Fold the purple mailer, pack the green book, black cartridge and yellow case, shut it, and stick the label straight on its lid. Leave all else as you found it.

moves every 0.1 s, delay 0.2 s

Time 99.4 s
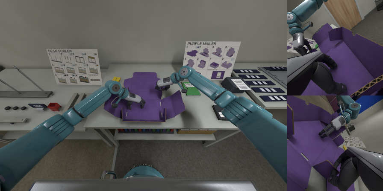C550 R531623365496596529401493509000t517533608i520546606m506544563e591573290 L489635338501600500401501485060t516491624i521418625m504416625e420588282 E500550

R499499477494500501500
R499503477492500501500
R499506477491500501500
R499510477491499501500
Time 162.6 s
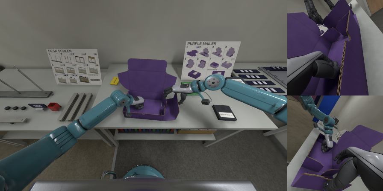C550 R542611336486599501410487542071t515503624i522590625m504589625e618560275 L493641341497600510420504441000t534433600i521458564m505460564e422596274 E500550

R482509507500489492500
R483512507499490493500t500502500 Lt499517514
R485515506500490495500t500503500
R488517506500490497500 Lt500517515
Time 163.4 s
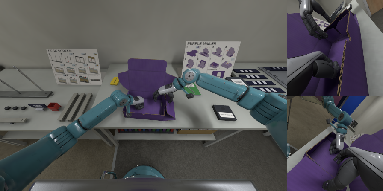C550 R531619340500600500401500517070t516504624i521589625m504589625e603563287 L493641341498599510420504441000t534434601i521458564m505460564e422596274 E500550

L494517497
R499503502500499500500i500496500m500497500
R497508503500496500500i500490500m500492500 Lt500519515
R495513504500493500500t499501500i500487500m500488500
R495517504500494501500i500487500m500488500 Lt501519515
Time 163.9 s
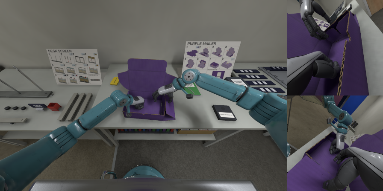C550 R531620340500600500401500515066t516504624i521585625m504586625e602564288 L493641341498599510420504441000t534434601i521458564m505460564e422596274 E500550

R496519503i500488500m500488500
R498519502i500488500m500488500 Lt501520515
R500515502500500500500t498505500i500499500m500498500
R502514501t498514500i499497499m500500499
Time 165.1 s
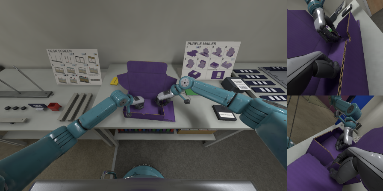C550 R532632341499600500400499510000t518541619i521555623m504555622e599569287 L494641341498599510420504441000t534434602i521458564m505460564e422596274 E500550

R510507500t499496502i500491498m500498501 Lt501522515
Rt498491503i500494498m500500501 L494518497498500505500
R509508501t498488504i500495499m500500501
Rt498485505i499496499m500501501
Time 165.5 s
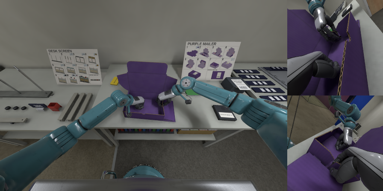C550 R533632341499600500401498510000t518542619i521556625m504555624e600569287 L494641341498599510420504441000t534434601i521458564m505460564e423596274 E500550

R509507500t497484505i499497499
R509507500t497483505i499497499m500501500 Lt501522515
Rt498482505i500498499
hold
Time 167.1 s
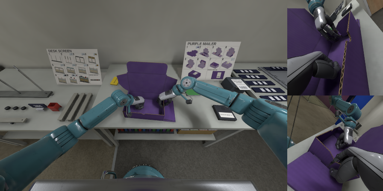C550 R534633341499600500401499510000t518541620i525554625m505554624e600569287 L494641341497599510420503441000t534435600i521458564m505460564e423596275 E500550

R505507501
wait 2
R503507502
R501507502
R501507502
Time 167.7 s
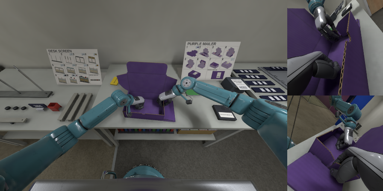C550 R534633340499600500400499510000t516541620i519553625m504554624e600569287 L494641341497599510420503441000t534435601i521458564m505460564e423596275 E500550

hold
Lt502519515
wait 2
R502506502t501508497i500491496m500496498
Rt500501500i500500501m500500501
R502505502t500499500i500501500m500501500
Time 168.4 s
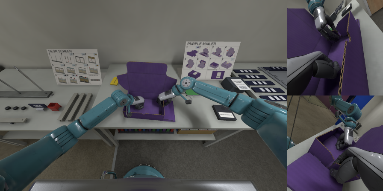C550 R533633341499600500400499510000t516540620i519553625m504553624e600569287 L493641342497599510420504441000t534435601i521458564m505460564e423596275 E500550

R502504502t500498500i500501500m500502500
R502503501t499497500i500501499m500502499
R502502501t499496500i500502499m500502499
R501501501t499487503i500512500m500510500
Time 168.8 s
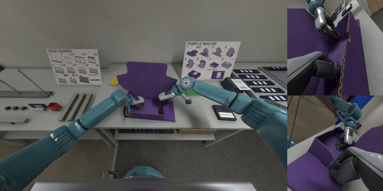C550 R533633341500600500400500510001t516540620i519556625m504556625e600569287 L493641341497599510420504441000t534435601i521458564m505460564e422596275 E500550

R501498501t499482504i501513499m501512500
R500486501t499480505i502511500
R500473501t500484503i502503500m500504501
R500467501t500489502
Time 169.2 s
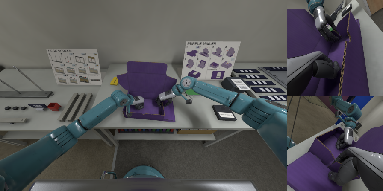C550 R534631340500600500401500510028t515524623i520568624m504567624e601568287 L493641341497599510420504441000t534435601i521458564m505460564e422596274 E500550

R500466502
R500466501t500501500e506482504 Lt501519515
R501466501499501500500t500507499
R504468500499506500500t500509499
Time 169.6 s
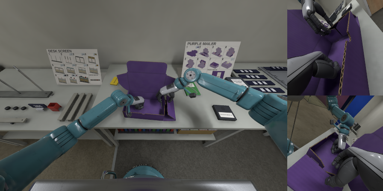C550 R534616340500600500401500510039t515514625i521568625m504568625e604562287 L493641341497599510420504441000t534435601i521458564m505460564e422596274 E500550

R508470498500511500500t500508499
R512476497500514500500t500507500
R513481496500516500500
R513484496500517500500
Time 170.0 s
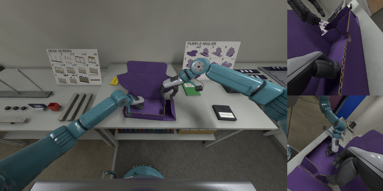C550 R537604339500600500403500523029t515524624i521568625m504568625e610556285 L493641341497599510420504441000t534435601i521458564m505460564e422596275 E500550

R512485497500516501500
R507491498499510501500 Lt501518514
hold
R500501501
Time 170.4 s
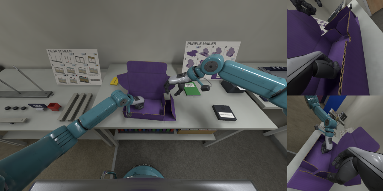C550 R541597337499600500410499543026t515526625i521568625m504568625e616552280 L493641341497599510420504441000t534435601i521458564m505460564e422596275 E500550

R500501502
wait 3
R500502502
hold
hold
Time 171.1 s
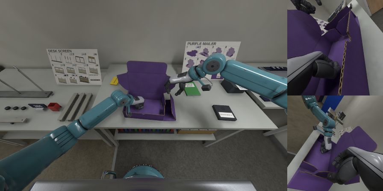C550 R542597337499600500410500543026t515526625i521568625m504568625e616552280 L493641341497599510420504441000t534435601i521458564m505460564e422596274 E500550

hold
R501503501501498503500t500494500i500506501m500506500
R503504501502497506500t500488500i500511501m500511500
R504505502502496508500t500483500i500516500m500516500
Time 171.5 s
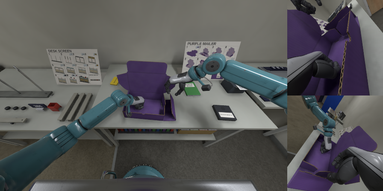C550 R542598337498600500409498542028t515526625i521569625m504569625e616553280 L493641341497599510420504441000t534435601i521458564m505460564e422596274 E500550

R504505502502495508500t500482500i500518500m500517500
R504506502502495508500t500481500i500518500m500518500
R504505503502496508500t500484500i500518500m500518500
R504505503502496508500t500482498i500514499m500518500
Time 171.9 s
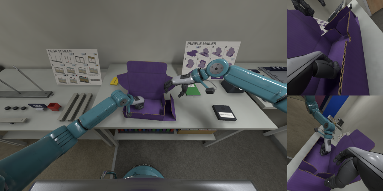C550 R543600338487599503408486536069t515505625i521589626m504589626e618556276 L493641341497599510420504441000t534435601i521458564m505460564e422596274 E500550

R504505502502495508500t500488498
R504505502502495508500i500505498 Lt502517514
R504505503502496509500i500503499e501506495
R504506502502496508500
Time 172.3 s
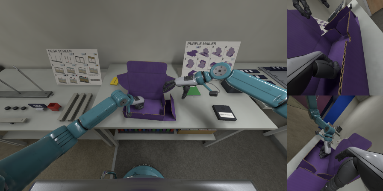C550 R544601338475597505408474529096t515488623i521603625m504606626e619559273 L493641341497599510420504441000t534435601i521458564m505460564e422596274 E500550

R504506502502496508500 L494517496
R503506502502495508500
R503506503502495508500 Lt501518514
R504506502502495508500
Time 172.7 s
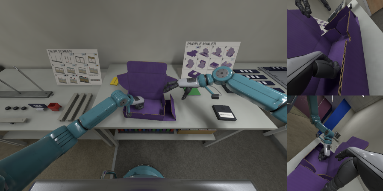C550 R545603339463593506410463522096t515488623i521606624m504606626e619563272 L493641341497599510420504441000t534434601i521458564m505460564e422596274 E500550

R504507502502496508500
R503508502502496508500
R503509502502496508500
R503510503502496509500
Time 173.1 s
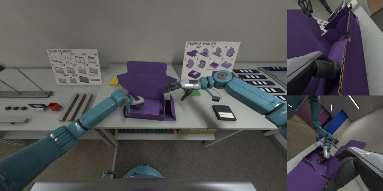C550 R547605339452588506414452515096t515488623i521606624m504606626e617568271 L493641341497599510420504441000t534434601i521458564m505460564e422596274 E500550

R504512503502496509500
R502517502502497508500
R502522501501498506500
R501526501501499505500
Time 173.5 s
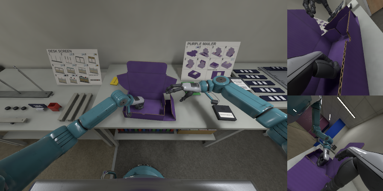C550 R548610340441581506420441509096t515488623i521606624m504606626e613574271 L493641341497599510420504441000t534434601i521458564m505460564e422596274 E500550

R500528501500499504500
R499525501500500503500e490509504
R499520502500500501500
R498517502
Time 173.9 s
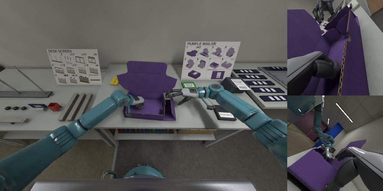C550 R547620339436576506424435507096t515488623i521606624m504606626e608579272 L493641341497599510420504441000t534434601i521458564m505460564e422596274 E500550

R495515502
R490510502
R486504502
R485498502500500499500 Lt501519514
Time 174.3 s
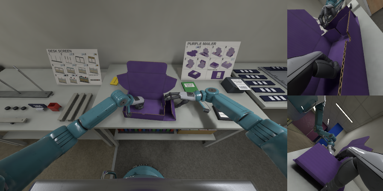C550 R546625340436576506424435507096t515488623i521606624m504606626e605581274 L493641341497599510420503441000t534434601i521458564m505460564e422596274 E500550

R486493502500500498500
R487491503499500497500
R486491503499500496500
R486491502499500496500t500502501
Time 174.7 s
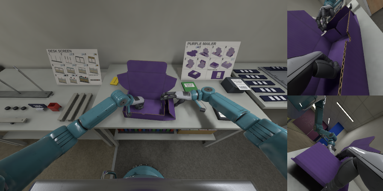C550 R540623340438578506422438507096t515486622i521606624m504606626e604581274 L493641341497599510420503441000t534435601i521458564m505460564e422596274 E500550

R486492502500500495500
R491496502t501503501
Rt501504501
R499501501
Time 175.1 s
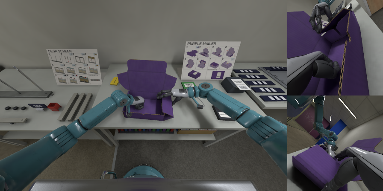C550 R535620341443582506418443508096t515486622i521606624m504606626e605579275 L493641341497599510420503441000t534435601i521458564m505460564e422596274 E500550

hold
Rt500503501
hold
hold
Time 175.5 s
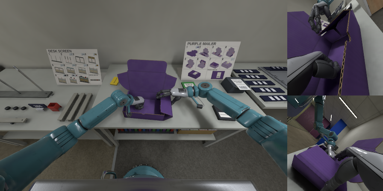C550 R535620341443582506418443508096t515488623i521606624m504606626e605579275 L493641341497599510420503441000t534435601i521458564m505460564e422596274 E500550

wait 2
Lt502518514
Rt501502500
hold
Rt501502500
Rt501500500
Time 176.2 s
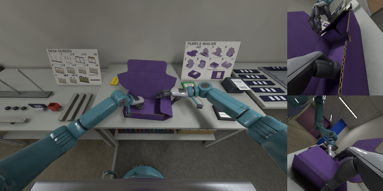C550 R535620341443582506418443508096t515488622i521606624m504606626e605579275 L493641341497599510420503441000t534435601i521458564m505460564e422596274 E500550

Rt501498499
Rt500496498
hold
hold
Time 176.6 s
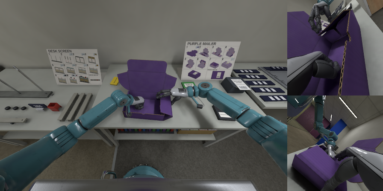C550 R535620341443582506418443508096t515485621i521606624m504606626e605579275 L493641341497599510420503441000t534435601i521458564m505460564e422596274 E500550

Rt501500500
Rt501503502i500495501m500498499
R499500501t500506504i500489501m500493500
R499498501500500502500i500485501m500488500
R498497501500500503500i500488500m500488500
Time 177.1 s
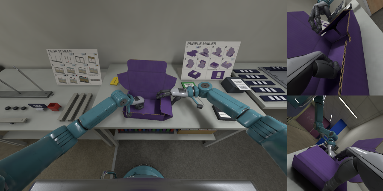C550 R535620341443582506418443508096t515485621i521600625m504604625e605579275 L493641341497599510420503441000t534435601i521458564m505460564e422596274 E500550

R497496502i500488500m500488500
R496496502i500495500m500488500 Lt501518515
R496497502t500501500i500495500m500489500
R496499501t501500500i500496500m500495500
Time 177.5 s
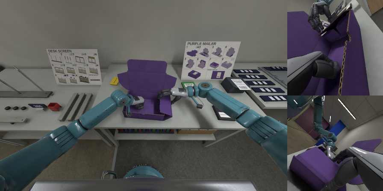C550 R534618341441580506420440508084t515488623i521585625m504589625e605579275 L493641341497599510420503441000t534435601i521458564m505460564e422596274 E500550

R495499501500500499500t500502501i500499500m501500500
R494499502499500497500t500511503i500495500m500499500
R494500502499500495500t500523505i500489499m500495499
R494501502499500494500t501533504i499482497m500491498 Lt502519514
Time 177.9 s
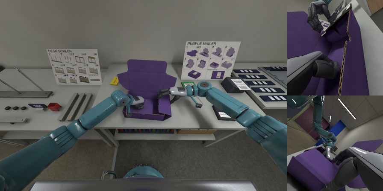C550 R532617341442581505419442508079t515489623i521582625m504584625e605579276 L493641341497599510420504441000t534434601i521458564m505460564e422596274 E500550

R494502501500500494500e502492505
R494502502500500494500t501525499i500486497m500490498
R495502502499500493500t501516497m500492499
R495502502499500493500t500507498i500498500m500495500
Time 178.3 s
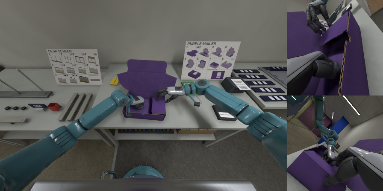C550 R530618341449586505414449508038t515516627i520564623m504574623e605576278 L493641341497599510420504441000t534434601i521458564m505460564e422596274 E500550

R494501501499500493500t500501498i500503501m500498501
R494502501499500491500t499504498i500513504m500503503
R495504501498500488500t499500498i500517503m500509502
R496503502499500487500t500497498i500517502m500512501
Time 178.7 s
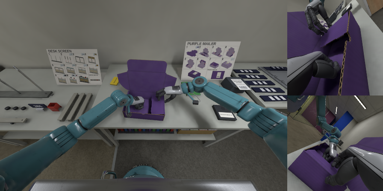C550 R529619341460591504409460509036t515516626i521564623m504570624e605573280 L493641341497599510420504441000t534434601i521458564m505460564e422596274 E500550

R497502502499500487500t500496498m500509500
R498502502499500487500
R497502501498500488500t500499499 Lt501519514
R498502501499500492500
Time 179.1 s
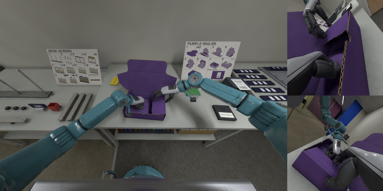C550 R529620341477597502403477509055t515511623i521581625m504581625e604567285 L493641341497599510420504441000t534434601i521458564m505460564e422596274 E500550

Rt500502500
R500501501t500502501
Rt500503501
hold
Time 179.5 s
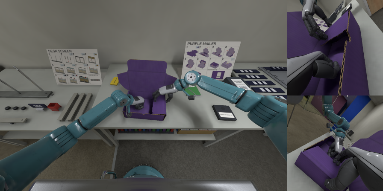C550 R529621341484599502402484509056t515510624i521581625m504581625e603566286 L493641341497599510420503441000t534435601i521458564m505460564e422596274 E500550

hold
R499505501499500496500t501502501i500498500m500498500
R499509501499500492500t500501500i500493500m500493500
R499513501499500490500i500488500m500488500e492493509
R500515501499500491500i500488500m500488500
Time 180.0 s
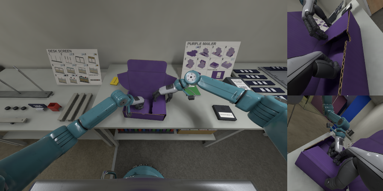C550 R529622341488599501401488510054t515511624i521580625m504581625e602565288 L493641341497599510420503441000t534435601i521458564m505460564e422596274 E500550

R502516501499500493500t500501500i500494500m500500499
R503517501499500495500t500507500i500499499m500501499
R503516501
R503514501t500509500i500498499m500497500
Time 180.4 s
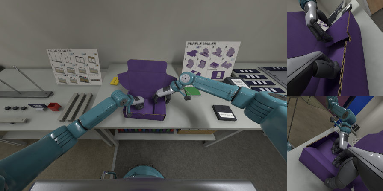C550 R529627341499600500400499509045t515512624i521570626m504573625e599564290 L493641341497599510420503441000t534434601i521458564m505460564e422596274 E500550

R503512501
R503510501t500505500i500496500m500496500
R504508500t500504500i500496500m500497500
R505506500t500504500i500496500m500497500
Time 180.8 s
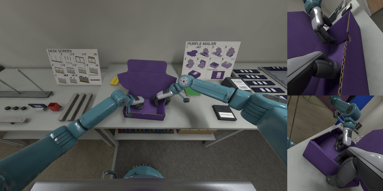C550 R531632341500600499400500509035t515521624i521569625m504572625e598566289 L493641341497599510420503441000t534435601i521458564m505460564e422596274 E500550

R506504501t500505499i500495499m500496499
R507504501t500506499i500493499m500496499
R509504500t500506499i500492499m500495500
R510504500t501505499i500491498m500495499 Lt502519515
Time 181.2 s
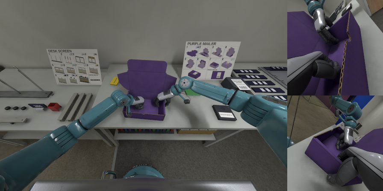C550 R532633341499600500400499509028t515526624i521569625m504570625e599567289 L494641341497599510420504441000t534434600i521458564m505460564e423596274 E500550

R510505500500501499500t501504499i500489498
R510505500t500504499i500488497m500493498
Rt500504499i499487497m500492498
Rt500504499i499486497
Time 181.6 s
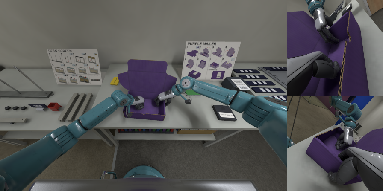C550 R533633341498600500400498510025t516531623i521571626m504571626e600567288 L494641341497599510420504441000t535434600i521458564m505460564e423596274 E500550

R509505501i499485496m500491497 Lt501520515
Rt501505498i500484496m501490497
Rt501505498i500483496
Rt501506498
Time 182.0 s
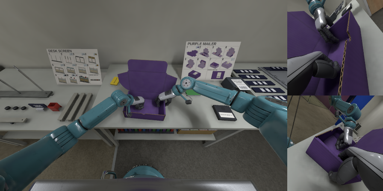C550 R533633341498600500400498510023t516533622i521571626m504572626e600567288 L494641341497599510420504441000t535434600i521458564m505460564e423596274 E500550

Rt500507498i499482496m500489497 Lt500520515
Rt500508498i499481495
Rt500509497
Rt501509497i499480494m500488496
Rt501510496i499479494
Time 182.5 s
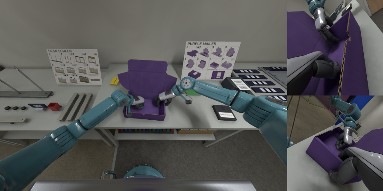C550 R533633341498600500400498510022t516534622i521571626m504572626e600567288 L494641341497599510420504441000t534434600i521458564m505460564e423596274 E500550

R509506501t501511496 Lt500521515
Rt501512496i499478494m500487496
Rt501512495i499478493 Lt500521516
Rt501513495i499477493
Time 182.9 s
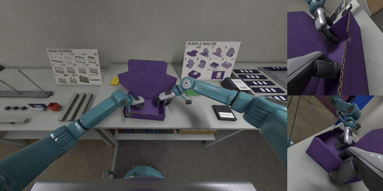C550 R534633341498600500400498510021t516535622i521571626m504571626e600567288 L494641341497599510420504441000t534434600i521458564m505460564e423596275 E500550

Rt502514495
hold
R507505501i499479493
hold
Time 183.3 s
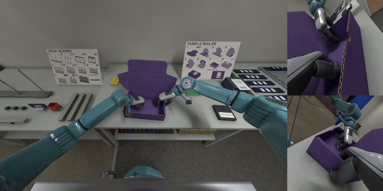C550 R534633341498600500400498510016t516537621i521568625m504568625e600567288 L494641341497599510420504441000t534434601i521458564m505460564e423596275 E500550

hold
Ri499481494
Rt501512495 Lt500521515
hold
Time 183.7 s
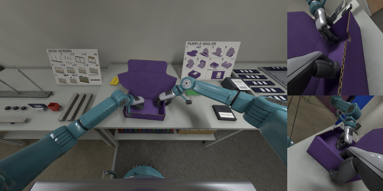C550 R534634341499600500400499510013t516538621i521565625m504566625e600567288 L494641341497599510420504441000t534434601i521458564m505460564e423596274 E500550

hold
hold
hold
hold
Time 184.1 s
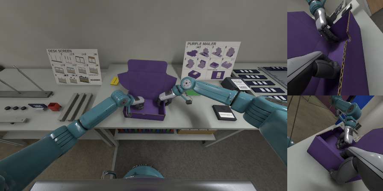C550 R534634341499600500400499510011t516538621i521565625m504565625e600567288 L494641341497599510420504441000t534434601i521458564m505460564e423596274 E500550

hold
hold
hold
hold
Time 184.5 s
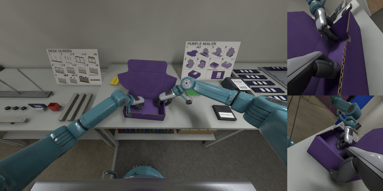C550 R534634341499600500400499510011t516539621i521564625m504565624e600567288 L494641341497599510420504441000t534434601i521458564m505460564e423596274 E500550

R503504501t501506498i499491497m500496499
R502503501t500501500i500499500m500499500
R501503501t500499500i500501500m500501500
R499502502t500498500i500502500m500502500 Lt501521515
R498502502t500498500i500502500m500502500
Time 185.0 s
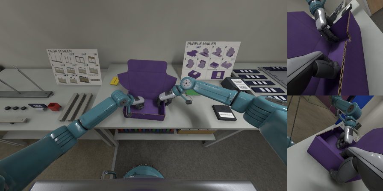C550 R534634341499600500401499510013t516538621i521566625m504566625e600567288 L494641341497599510420504441000t534435601i521458564m505460564e423596275 E500550

R497501502t500497500i500502500m500503500
R498501501t500496500i500503500m500504500
R500502501t500496500i500502500m500502500
R502503501i500501500
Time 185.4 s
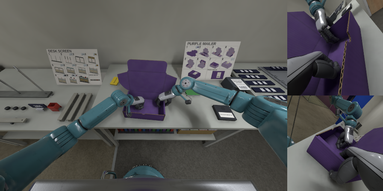C550 R533634341500600500401500510019t516534621i521568625m504569625e599567288 L493641341497599510420504441000t534435601i521458564m505460564e422596274 E500550

R502503501t500495502i500501500
Rt500493502m500501500 Lt501520514
Rt499493502i500502500
Rt499494502
